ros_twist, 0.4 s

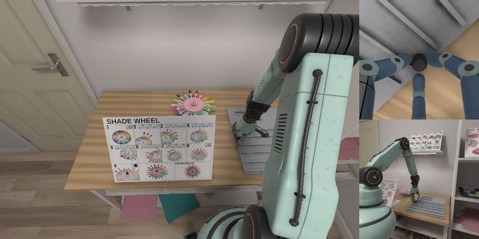R 370 -247 33, 0 0 -100, 10 99 0, 27, tips 0 -21 147, 18 11 147, -19 10 147. Base. Camera 41 185 741, 59 -20 -78, -33 -95 0

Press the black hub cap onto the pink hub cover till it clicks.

twist: {linear: {x: 0.000, y: 0.000, z: -0.012}, angular: {x: 0.00, y: 0.00, z: 0.00}}
gripper: {position: 0.025}
thumb: {thumb_x: 0.000, thumb_y: 0.007, thumb_z: 0.000}
index: {index_x: -0.006, index_y: -0.004, index_z: 0.000}
middle: {middle_x: 0.006, middle_y: -0.002, middle_z: 0.000}
cmd_vel: {linear: {x: 0.000, y: 0.000}, angular: {z: 0.000}}
